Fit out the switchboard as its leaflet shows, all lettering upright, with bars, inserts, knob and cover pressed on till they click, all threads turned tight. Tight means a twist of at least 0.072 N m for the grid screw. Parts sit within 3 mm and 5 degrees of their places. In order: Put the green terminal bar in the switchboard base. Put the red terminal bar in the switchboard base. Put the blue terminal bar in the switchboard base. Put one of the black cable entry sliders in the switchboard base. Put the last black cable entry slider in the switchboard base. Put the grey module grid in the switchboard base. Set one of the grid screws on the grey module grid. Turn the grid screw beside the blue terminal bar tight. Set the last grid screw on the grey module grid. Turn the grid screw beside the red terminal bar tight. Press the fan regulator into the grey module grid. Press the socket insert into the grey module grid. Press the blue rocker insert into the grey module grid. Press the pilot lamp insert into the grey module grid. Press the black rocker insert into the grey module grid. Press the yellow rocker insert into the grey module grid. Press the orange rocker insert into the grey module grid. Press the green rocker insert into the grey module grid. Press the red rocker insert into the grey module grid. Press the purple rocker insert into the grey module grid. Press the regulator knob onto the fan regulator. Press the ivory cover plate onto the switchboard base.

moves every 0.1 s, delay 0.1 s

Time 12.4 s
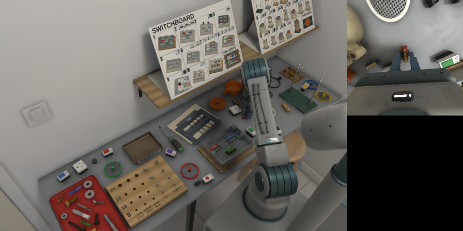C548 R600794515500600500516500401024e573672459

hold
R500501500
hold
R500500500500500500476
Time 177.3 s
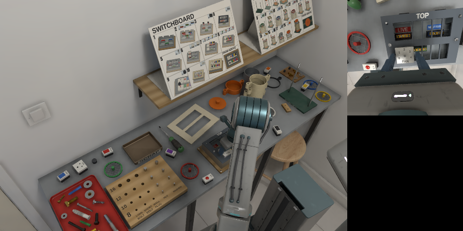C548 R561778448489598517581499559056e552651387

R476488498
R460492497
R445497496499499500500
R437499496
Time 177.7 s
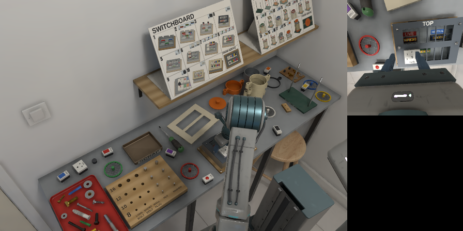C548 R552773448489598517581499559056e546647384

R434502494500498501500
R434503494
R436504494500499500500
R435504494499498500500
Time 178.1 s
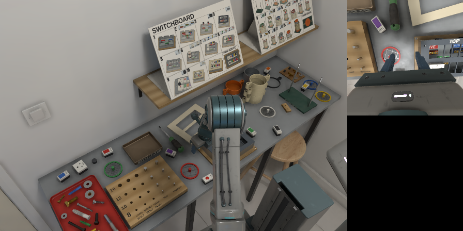C548 R526773446488598517580499560056e531646383

R434504493
R435504493
R435504493501499500500
R434504493500498500500
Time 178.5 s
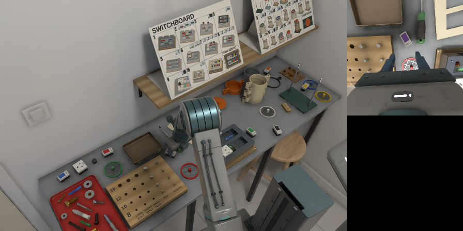C548 R500775444488598516579500562056e515648382

R435504492
R435503492500499501500
R435503492500499501500
R435502493500498500500
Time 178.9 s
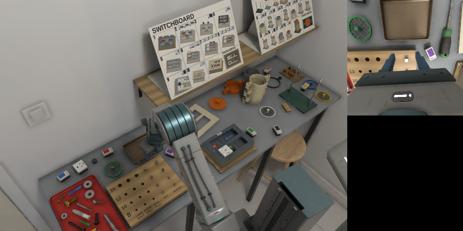C548 R473777442488598516577500563056e498652378

R435503492500498500500
R435503492
R436503492500499501500
R435503493
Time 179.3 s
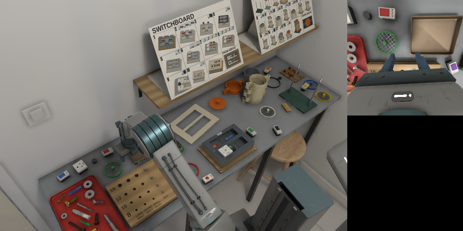C548 R447778439487598516576500565056e483659373

R435503493500498500500
R435503493
R436504492
R437506493500499501500
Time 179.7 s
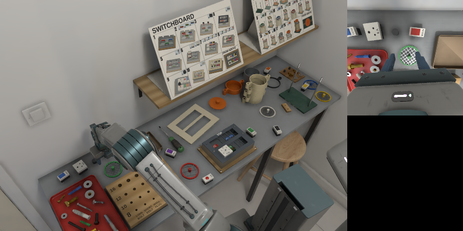C548 R421779437487598515575500566056e470670369

R442509494
R451512495
R467513497501499501500
R482512498
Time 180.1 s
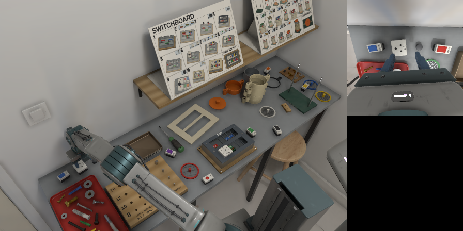C548 R397782435487598515574500567056e460687368

R494507500
R499503500500500500500
hold
hold
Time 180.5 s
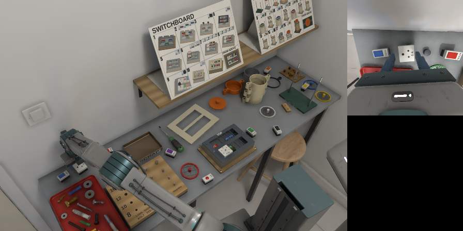C548 R392786434486598515574500568056e458693368

hold
R501501502
R502504503
R502508503
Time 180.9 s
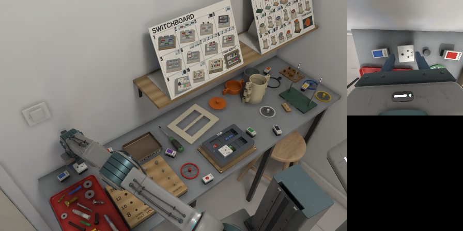C548 R393786435486598515574500568056e458694368

R501511502
R500510501
R500507500501499501500
R500504499
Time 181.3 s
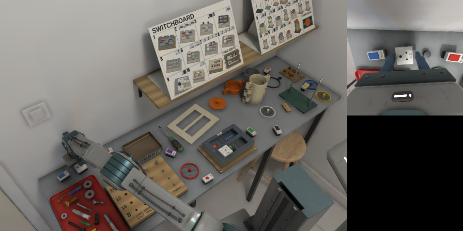C548 R393790435486598515574500568056e458696369

R500501499500500500500
R500500500
R500500501500500500460
R501500500500500500460
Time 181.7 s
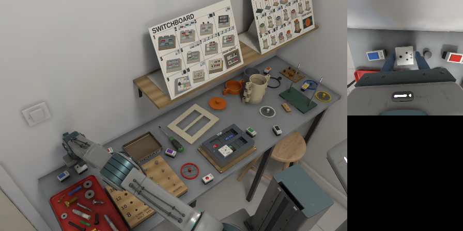C548 R393791435486598516573500568055e458696369

R500500500500500500460
R500500500500500500490
R500500500500500500490
R500500500500500500490
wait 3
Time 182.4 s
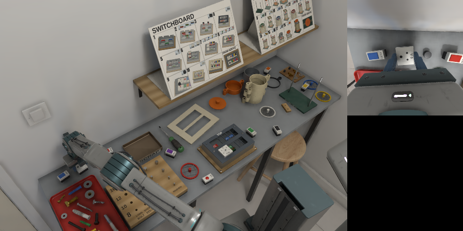C548 R393790435486598515573500568046e458697369

hold
R500493500
R501485500
R507473501500502500500
R516467502499505500500
R530467506499510499500
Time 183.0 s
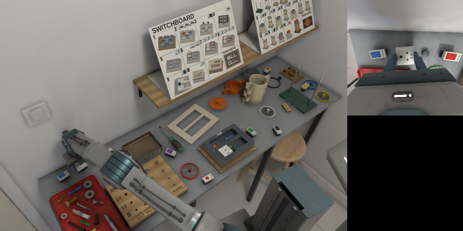C548 R394785435486598516574500567046e459692369

R545473509498515499500
R556482510497519499500
R563489511497521499500e515468496
R565495511498521498500e514474497
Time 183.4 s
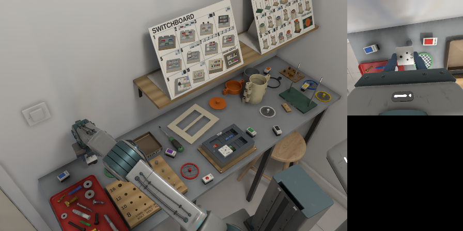C548 R410774438489598516585501552046e464676367

R565497511498521498500
R565498512498521498500
R566498512498521499500
R565499511499520499500
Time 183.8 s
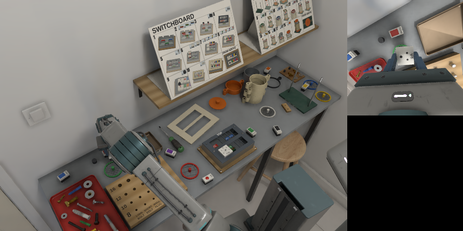C548 R437773442495599515597501525046e471666367

R566499511500520499500
R566499511500520498500
R565498511499520498500
R565498511500520499500
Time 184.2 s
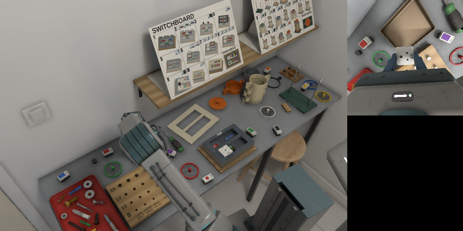C548 R463772447501599515600500497046e478660369

R566498512500520499500
R566498511500519499500
R565498512500519499500
R565498512501519499500
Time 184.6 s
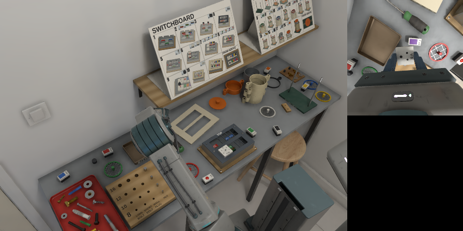C548 R490771451506599514595499469046e486658374

R566498512501520499500
R565498512502520499500
R565498512502519499500
R565499512502518499500
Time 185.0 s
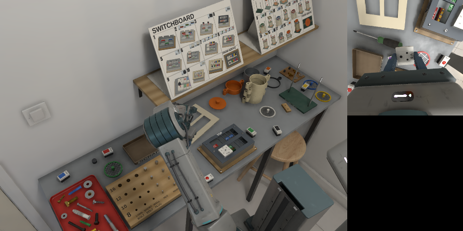C548 R516771455511599513583499445046e494657380

R564501512502518499500
R559503512502517498500
R550505511502515499500
R535508507501510499500
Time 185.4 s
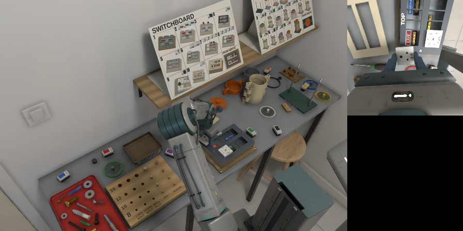C548 R542771459515598513567499425046e502660388

R520509505501506500500
R507507502
hold
hold
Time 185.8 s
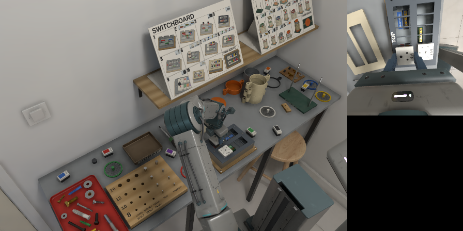C548 R552774461517598512559500419046e506664393

hold
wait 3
R500501500
R500504500
R500508500
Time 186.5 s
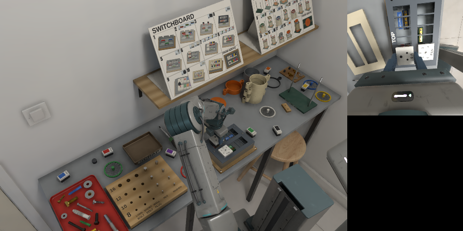C548 R552774461517598512559500419046e506664393

R500511500
R500511500
R500510500
R500508500
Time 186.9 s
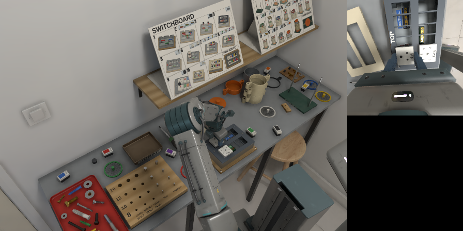C548 R552779461517598512559500419046e507666394

R500508500
R500508500
R500509499
R500510499
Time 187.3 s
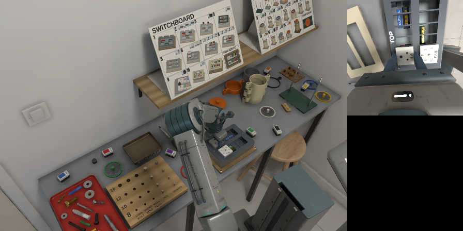C548 R552780462517598513559500419046e507667395

hold
R500506500
R500503500
R500501500
R500500500499500500510
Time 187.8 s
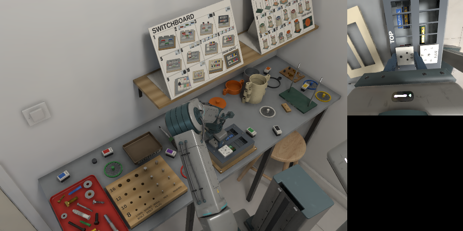C548 R552780462517598513559501419046e507667395

R500500500499500500506
hold
hold
hold
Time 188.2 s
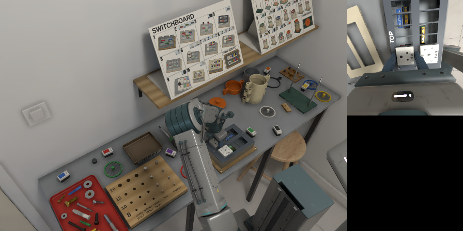C548 R551780462517598513559500419052e507667395

hold
R500494500
R499489499
R492488498500498500500
R481491495499495500500
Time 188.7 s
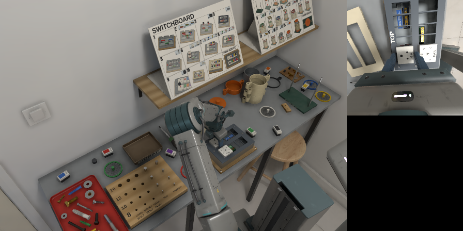C548 R551778461517598512559500419052e507666394

R465494492499490501500
R451496488499486502504
R440498486499483502500
R435500484499482502500
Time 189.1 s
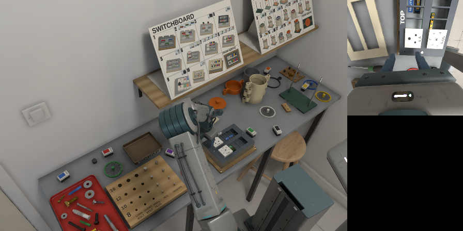C548 R536775458513598514570500429056e502662389

R434501485499482502500
R435501484500482502500
R435502484500481502500
R434502483500481502500
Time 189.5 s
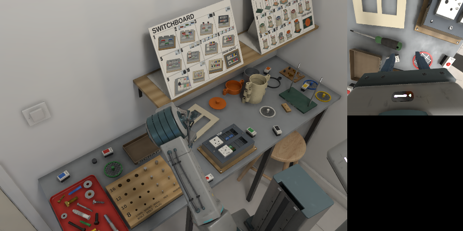C548 R510776452507598516586502449056e494658381

R434502484500481502500
R434501484501482502500e478501482
R434502484502482501500
R433502483502481501500
